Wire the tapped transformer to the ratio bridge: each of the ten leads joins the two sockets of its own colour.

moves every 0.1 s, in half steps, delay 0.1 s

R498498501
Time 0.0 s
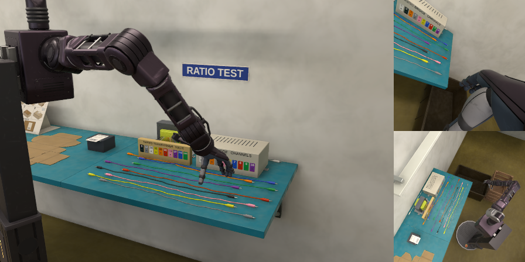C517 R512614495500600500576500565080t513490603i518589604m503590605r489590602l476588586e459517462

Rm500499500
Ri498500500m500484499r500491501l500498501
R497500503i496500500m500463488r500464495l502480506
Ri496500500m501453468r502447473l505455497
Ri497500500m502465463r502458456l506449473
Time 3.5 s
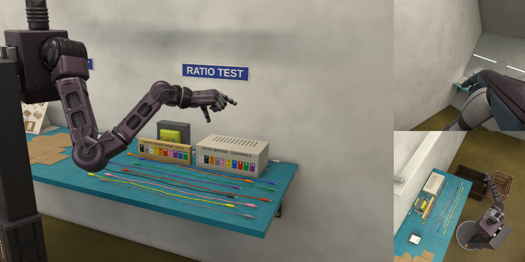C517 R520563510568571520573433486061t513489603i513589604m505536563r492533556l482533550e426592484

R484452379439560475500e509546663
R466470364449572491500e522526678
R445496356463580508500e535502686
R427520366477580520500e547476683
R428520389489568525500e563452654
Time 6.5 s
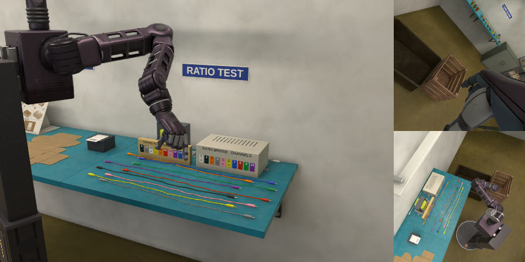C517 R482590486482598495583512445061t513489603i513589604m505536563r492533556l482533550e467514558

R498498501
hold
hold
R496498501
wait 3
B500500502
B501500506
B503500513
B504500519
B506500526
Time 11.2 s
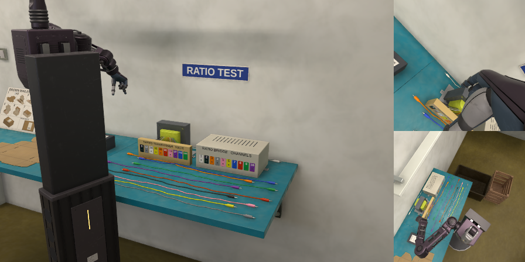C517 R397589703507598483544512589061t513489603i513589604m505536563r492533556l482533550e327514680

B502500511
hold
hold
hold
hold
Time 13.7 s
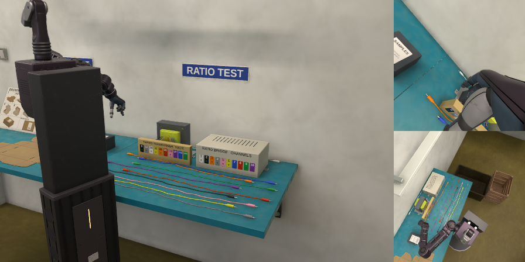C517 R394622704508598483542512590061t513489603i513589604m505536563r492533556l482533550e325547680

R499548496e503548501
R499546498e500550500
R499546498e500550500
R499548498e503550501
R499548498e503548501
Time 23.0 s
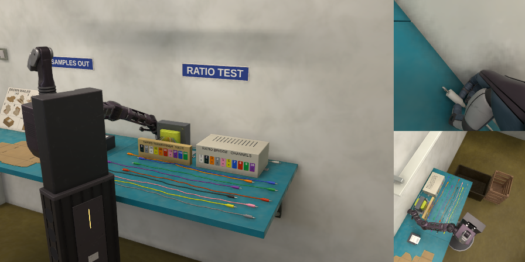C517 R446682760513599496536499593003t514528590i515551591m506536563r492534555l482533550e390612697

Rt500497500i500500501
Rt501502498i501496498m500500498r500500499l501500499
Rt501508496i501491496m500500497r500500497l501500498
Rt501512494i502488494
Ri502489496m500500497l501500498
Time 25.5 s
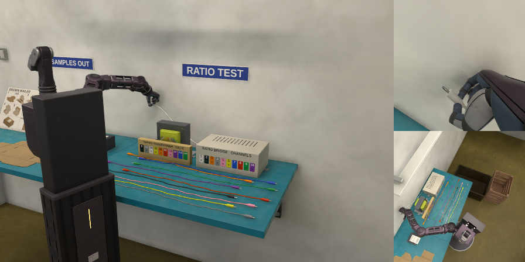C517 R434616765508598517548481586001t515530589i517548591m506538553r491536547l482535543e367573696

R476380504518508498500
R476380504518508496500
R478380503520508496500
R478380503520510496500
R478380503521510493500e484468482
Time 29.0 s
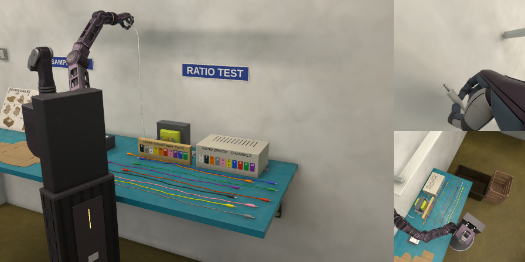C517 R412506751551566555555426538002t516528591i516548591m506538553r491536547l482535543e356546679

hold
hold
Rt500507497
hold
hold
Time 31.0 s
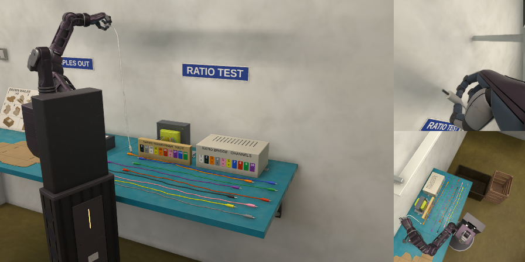C517 R387507712564563543559423524000t514530590i519548591m506538553r491536547l482535543e326558668

R508558413492526513500e487544517
R539578433490528520500e492538515
R557586444488528523500e497530516
R566590449489528525500e502526518
R566590449491526524500
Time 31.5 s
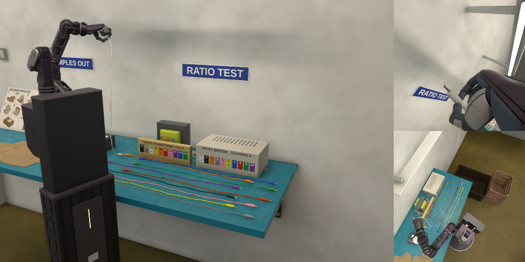C517 R395525695561575524574434516000t515530590i515548591m506538553r491536547l482535543e323567671

R566592451492526526500
R566590451493526525500
R568590451493526525500
R568590451495526525500
R568592451496526527500
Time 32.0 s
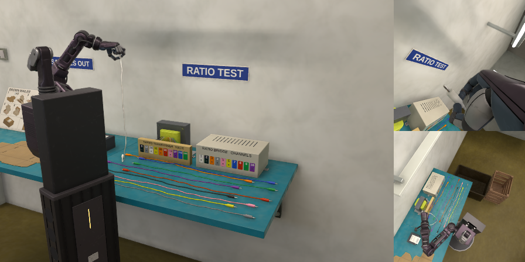C517 R411548684548587508588452502000t515530590i515548591m506538553r491536547l482535543e328572678

R566590451496526527500
R566590449498524526500
R567590449497524524500
R567592449499522523500e549492528
R566592451501520523500
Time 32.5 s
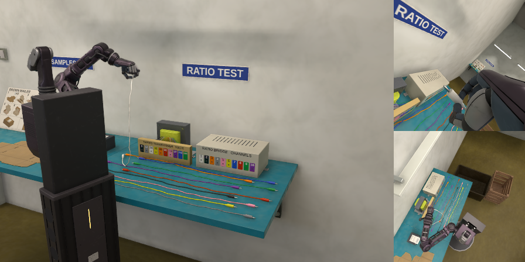C517 R427571672529596499594471484000t515530590i515548591m506538553r491536547l482535543e339573686

R566590449502518520500
R566590449502516518500
R566590449503514516500
R566592449502514514500
R566592449503512510500
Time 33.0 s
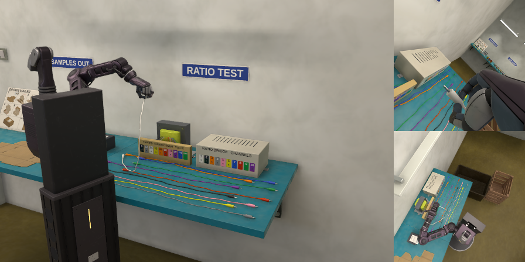C517 R443594660513599498595487471000t515530590i515548591m506538553r491536547l482535543e355568692

R566592451503508510500
R564590452504506507500
R566590449504506505500
R566590449503504503500
R566590451503502501500
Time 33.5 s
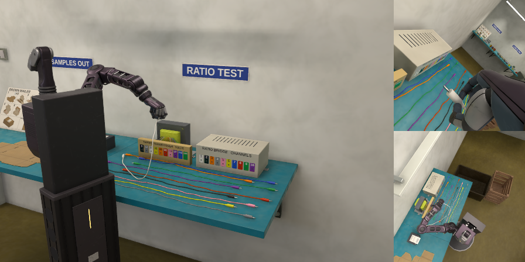C517 R459616649506600500593494465000t515530590i515548591m506538553r491536547l482535543e381565694

R566592451504500501500
R566590451
R566592451504500501500
R567590453
R567590453504502499500
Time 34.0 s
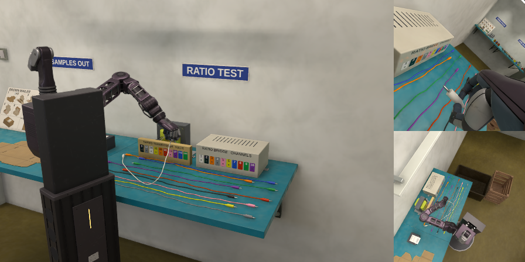C517 R475639637504600502593497464000t515530590i515548591m506538553r491536547l482535543e409576690

R567590453504502499500
R567590453504500501500
R569590452504500501500
R567590453
R564586456504500499500
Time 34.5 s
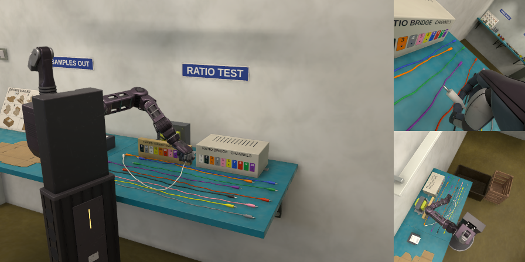C517 R491661626502600505593500462000t515530590i515548591m506538553r491536547l482535543e430594679

R556578465
R544564475
R530550484
R522542491
R517534493
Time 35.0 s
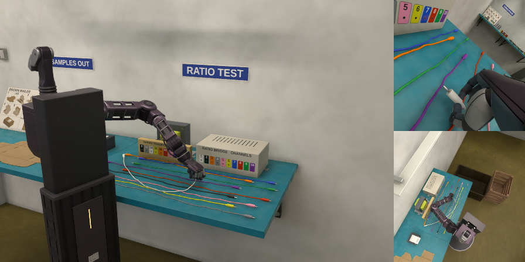C517 R501676620502600506593500462000t515530590i515548591m506538553r491536547l482535543e437605670

R513528496t501508496i502491495
R507516496t501505498i501494497
R502506499
hold
hold
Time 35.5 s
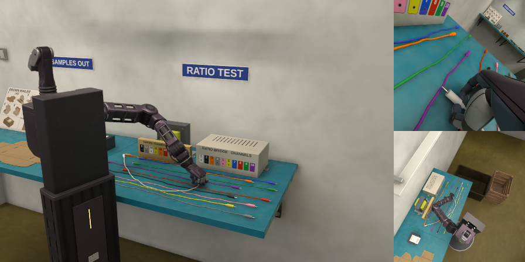C517 R503682619503600506593500463001t515529590i515548591m506538553r491536547l482535543e439609666

hold
hold
R496498501
R497496503
hold
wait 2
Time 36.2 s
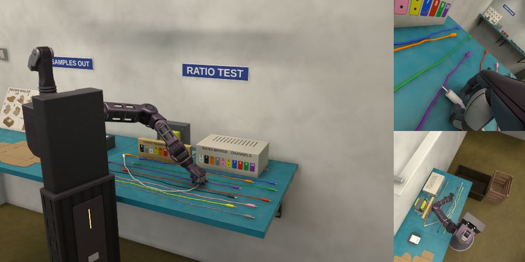C517 R503681619503600506593500463002t515529591i515548591m506538553r491536547l482535543e439609667

Rt500505498i501496498
Rt500502499i500499499
Rt500499500i500501500
Rt500496500i499503500
Rt500495500i499504500
Ri500503500
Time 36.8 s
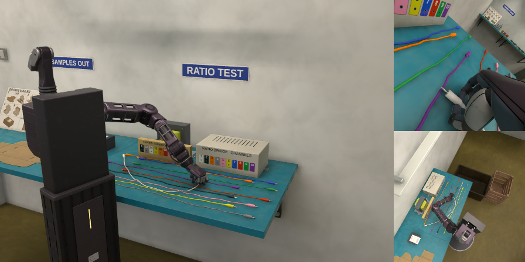C517 R503681619503600506593500463005t515526591i515551591m506538553r491536547l482535543e439609667

Rt500499500i500503500m500499503r500498502l500500502
Rm500499506r500499503l500499502
Rm500499506r500498505l500498505
R496484499m500500505r500500504l500499503
R495470497504500499500m500500504r500500502
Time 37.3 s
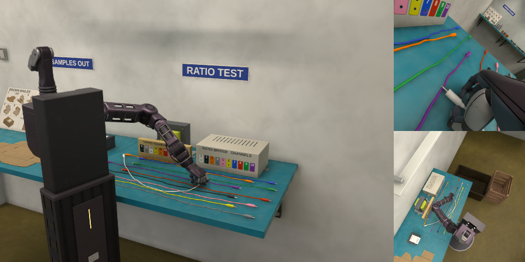C517 R503681619503600506593500463009t515524591i515554591m506536559r492534551l482533546e439608667

R493462492515500495500r500500502l501500501
R493466483526500489500l501500501
R490476476534500487500r500500502l500500501
R489484474535500484500r500500502l500500501
R488490477535500484500l500500501
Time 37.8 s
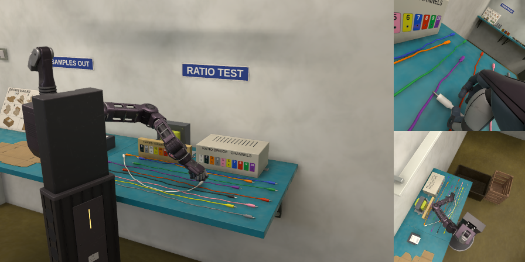C517 R502674616509597523593500463009t515524591i515555591m506536562r492534554l482533548e441610663

R489492478533500485500l500500501
R491494486522500491500
Rl501500501
hold
hold
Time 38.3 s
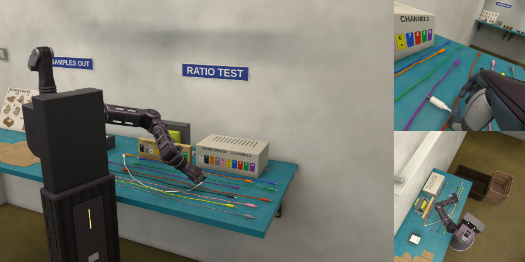C517 R501673613516590541593500463009t515524591i515555591m506536562r492534555l482533549e443613658

hold
R502506508500504500500
R506514519500510500500
R510522532500514500500
R512526536500514500500
R509528527500512500500
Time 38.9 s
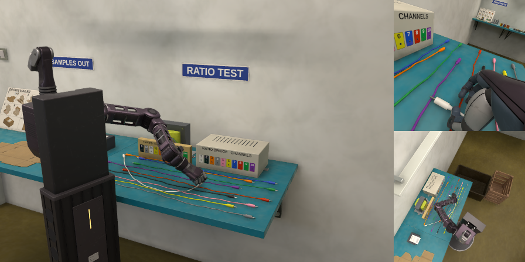C517 R503676617519590540590500457009t515524591i515555591m506536562r492534555l482533550e441612661

R504528513
R499526504
R498522501
R497514499
hold
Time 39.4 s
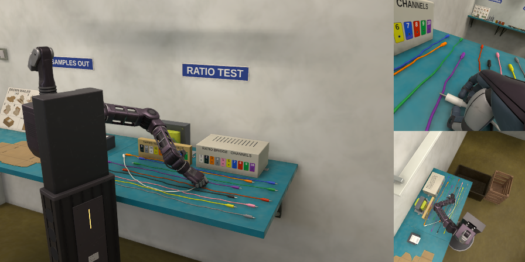C517 R504682620520590539588500453009t515524590i515554591m506536562r492534555l482533550e441613661

hold
Rt499500501i499501501
hold
Rt499505501i500496501
hold
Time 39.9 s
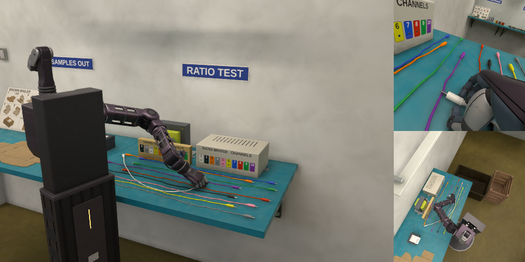C517 R504682620520590539588500453009t515524590i515554591m506536562r492534555l482533550e441614661

Ri500495500
Rt499503500i500495500
Ri501495500
Ri501495500
Rt499500499i500498499
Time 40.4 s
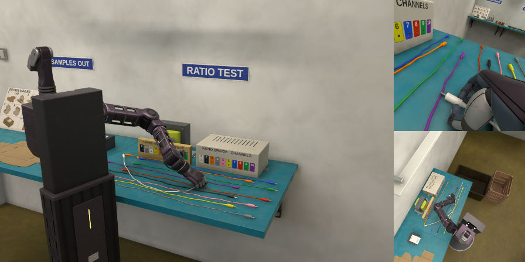C517 R504682620521590539588500453003t516527591i515549592m506536562r492534555l482533550e441614661

Rt499504497i500496497m500500498r500500498l500500498
Rt500508496i501493496m500500497
Rr500500497l500500498
Rt500508497i501492497m500500497l501500498
R496502499t500508497r500500498
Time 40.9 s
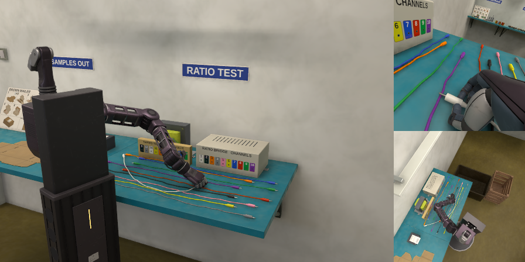C517 R504682620521590539588500453001t516528589i516548590m506536559r492534553l482533548e441614661

R496500499m500500497r500500498l500500498
R496498501
R494492502t500509497m500500497r500500498l500500498
R494480502
R493466504499500496500t501507497m500500498r500500498l500501498
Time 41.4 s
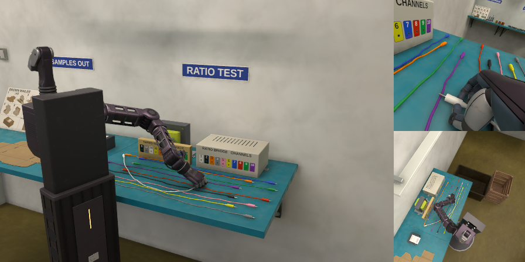C517 R504681620520590539588500453001t515528590i515547591m506537555r492534550l482533545e441613662

R488452521498498494500t501504499i501495498m500501498r500501498
R481448546499496492500t501503499i501496498
R479458578499496490500m500501500l500501500
R480474599499496490500r500501500
R486488606499498490500
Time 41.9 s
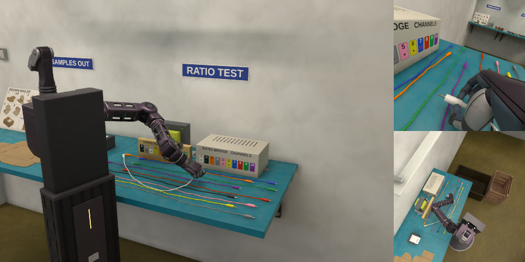C517 R501672631525589538589494455002t515528590i516548592m506538553r492535548l482534543e435603673

R492496599499498490500
R500502590499496492500
R501504582499496492500
R503504566
R501504548499498496500
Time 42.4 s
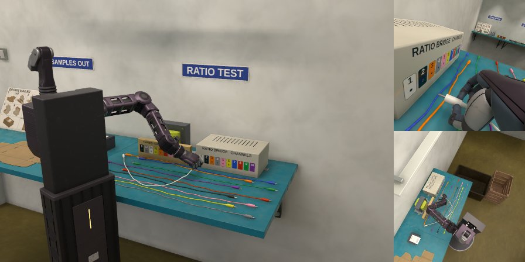C517 R501671653530587538589488457002t515528590i516548592m506538553r492536548l482535544e428595680

R500502525
hold
R498498501
hold
hold
R502500506499502498500
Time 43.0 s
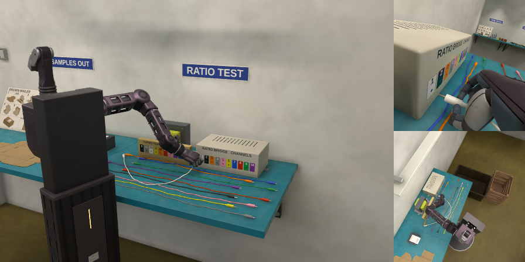C517 R501672658531587538590487458002t515528590i516548592m506538553r492536548l482535544e428594681

R507500515499504498500
R508500518
R507500515
R503498510502502499500
R502498508
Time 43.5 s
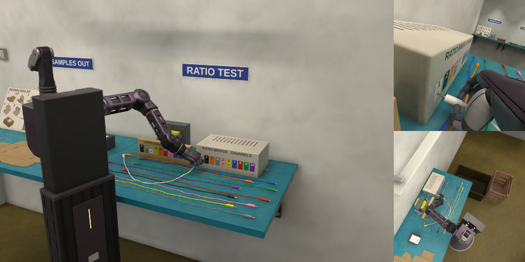C517 R503672661532587537589486456002t515528590i516548592m506538553r492536548l482535544e428594681

hold
hold
hold
R496496501t501505497i500495497m500499501
Rt502509495i502491495
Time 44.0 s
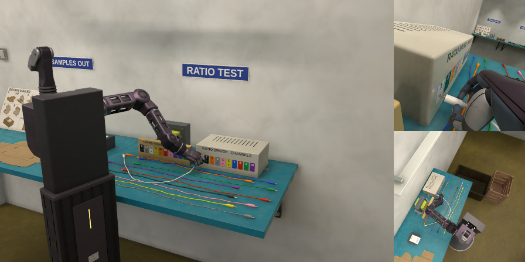C517 R503672662533587538588486456002t515528590i515547591m506538554r492536548l482535544e427593681

R497494503t502512494i502489494
R499496504t502512494m500501499r499500499
R501498508t501514494i500487492
R501498510t502516491i501484489l500500499
R501498510t503518489i502482487r500501499
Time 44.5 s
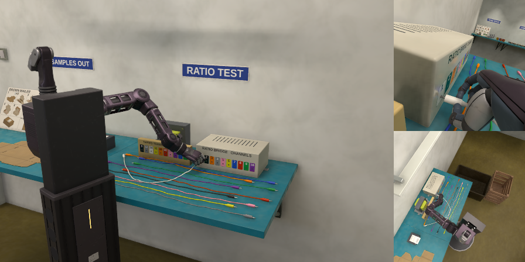C517 R504672663533587538588486455001t514529590i516547592m506538553r491536548l482535543e427593681

R501498510t504520487i504480485
R502498512t505522485i505479483
R502498514t505524482i506478481
R505498515
R507498515
